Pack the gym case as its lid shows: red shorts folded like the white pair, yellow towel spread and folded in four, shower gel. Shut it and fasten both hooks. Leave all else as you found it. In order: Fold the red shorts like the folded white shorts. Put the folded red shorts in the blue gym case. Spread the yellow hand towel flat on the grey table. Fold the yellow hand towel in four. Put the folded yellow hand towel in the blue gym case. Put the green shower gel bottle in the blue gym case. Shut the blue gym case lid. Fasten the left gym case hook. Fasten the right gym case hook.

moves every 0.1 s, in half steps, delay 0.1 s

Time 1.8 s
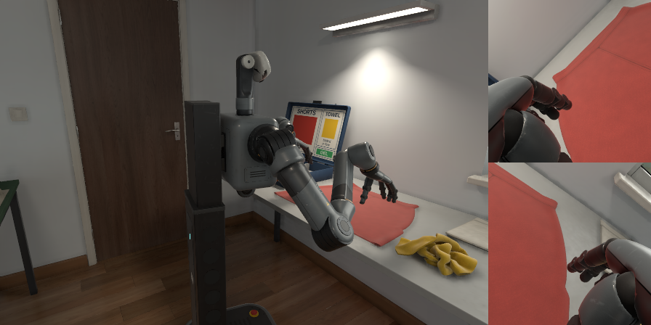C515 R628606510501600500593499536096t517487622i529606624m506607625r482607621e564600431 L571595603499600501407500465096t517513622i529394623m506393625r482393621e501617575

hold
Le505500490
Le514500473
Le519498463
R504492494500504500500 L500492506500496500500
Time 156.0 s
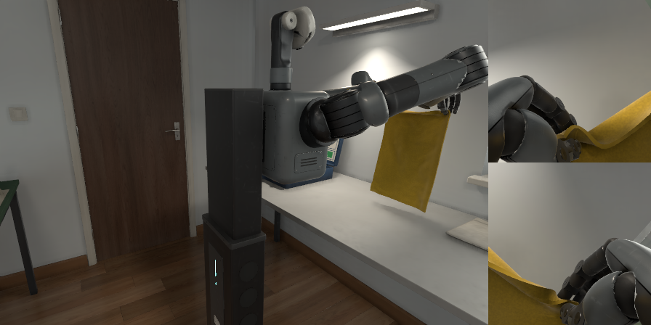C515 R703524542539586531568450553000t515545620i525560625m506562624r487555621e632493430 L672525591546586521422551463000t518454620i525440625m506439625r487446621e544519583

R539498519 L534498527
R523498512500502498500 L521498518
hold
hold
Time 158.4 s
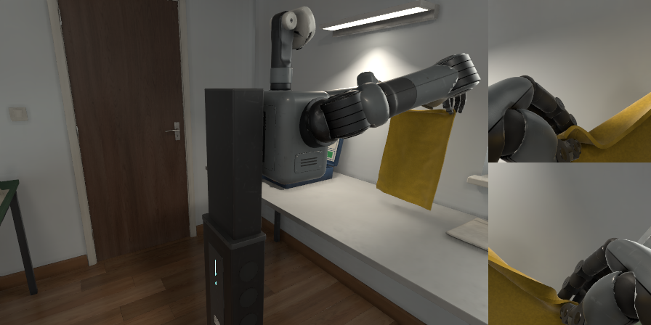C515 R710523546541585531568448552000t515545620i525560625m506562624r487555621e632496438 L680525596547585523423552463000t518454620i525440625m506439626r487446621e550519579

hold
hold
hold
hold
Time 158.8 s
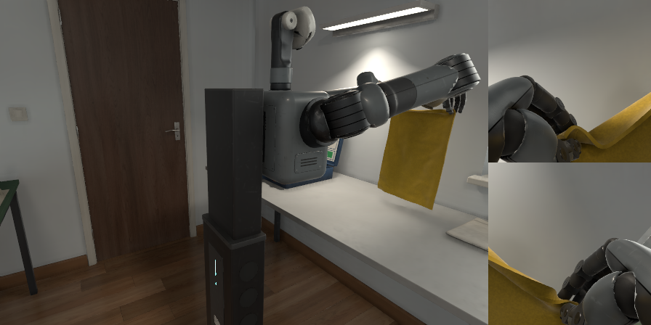C515 R710523546541585531568448552000t515545620i525560625m506562624r487555621e632496438 L680525596547585523423552463000t518454620i525440625m506439626r487446621e550519579

hold
hold
hold
hold
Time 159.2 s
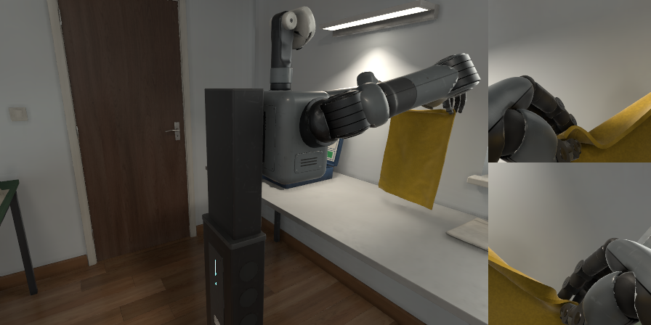C515 R710523546541585531568448552000t515545620i525560625m506562624r487555621e632496438 L680525596547585523423552463000t518454620i525440625m506439626r487446621e550519579

hold
hold
hold
hold
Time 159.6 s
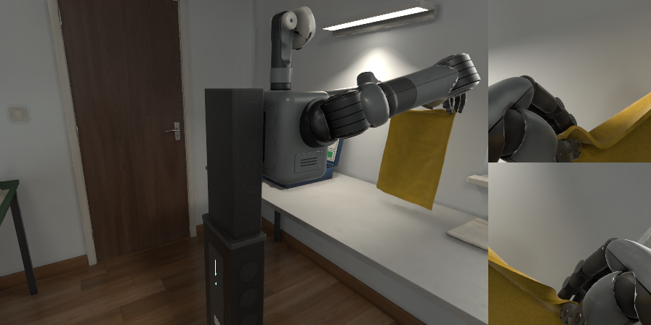C515 R710523546541585531568448552000t515545620i525560625m506562624r487555621e632496438 L680525596547585523423552463000t518454620i525440625m506439626r487446621e550519579

hold
hold
hold
R489520493 L489518493e485504511
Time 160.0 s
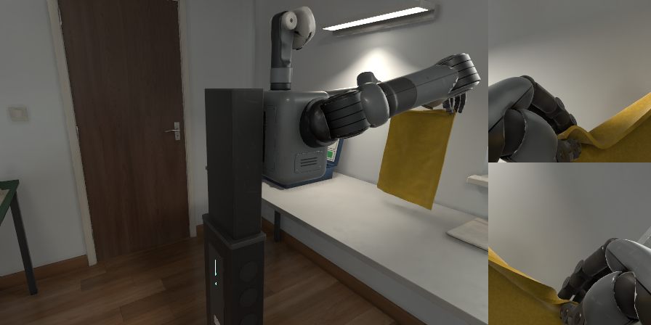C515 R710523546541585531568448552000t515545620i525560625m506562624r487555621e632496438 L680525596547585523423552463000t518454620i525440625m506439626r487446621e550519579

R475538486e506506472 L477538484
R468544479 L468546479
R464540477 L464540479
R462538477 L464538479
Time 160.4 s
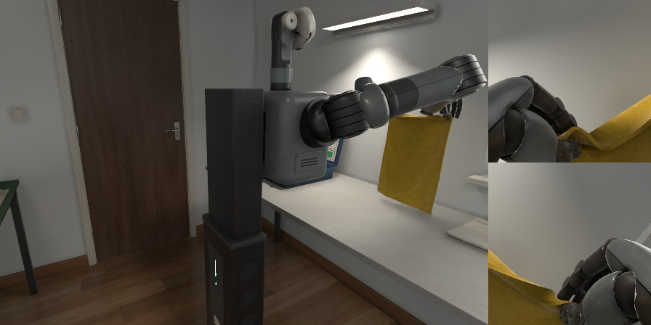C515 R705531543542585531568448552000t515545620i525560625m506562624r487555621e634498430 L675532593547585523423553463000t518454620i525440625m506439626r487446621e544523583

R462538477 L464538477
R464540477 L464540479
R466540477 L464542479
R466540479e502512472 L464542479
